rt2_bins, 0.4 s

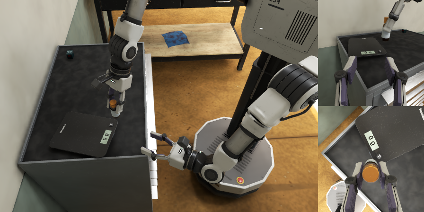R 669 -310 137, 35 2 -94, 8 -100 1, 28. L 680 -136 97, 26 -96 -6, -96 -26 0, 53. Camera 957 152 780, -47 -42 -78, -66 75 0

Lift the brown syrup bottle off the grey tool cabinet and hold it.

0 137 204 128 129 128 144 201 128 128 128 128 128 128 113
